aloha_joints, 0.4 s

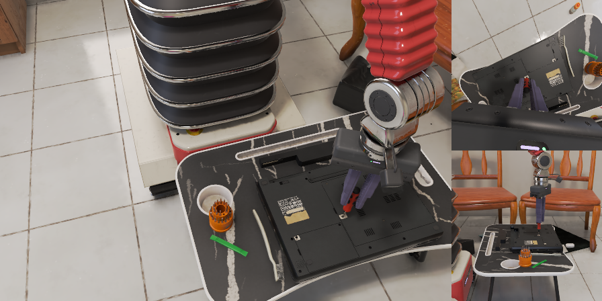R joints -14 90 62 -1 28 47, 629 146 373, 1 0 -100, -54 -84 0, 17. Camera 922 -190 1023, -58 17 -79, 29 96 -1
[-0.238, 1.564, 1.086, -0.010, 0.485, 0.820, 0.13]

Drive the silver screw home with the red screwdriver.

[-0.236, 1.582, 1.071, -0.008, 0.486, 1.329, 0.05]
